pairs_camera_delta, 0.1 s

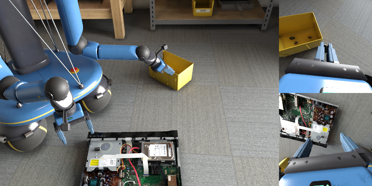R -230 155 951, 14 76 63, -92 34 -21, 94. L 172 -119 1398, 71 35 61, 31 62 -72, 14. Camera 1032, -6 -74 -67

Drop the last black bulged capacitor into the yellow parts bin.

L: position x=+13 y=-31 z=+42 rotation rx=+0.2 ry=-6.0 rz=-5.3 grip=-13
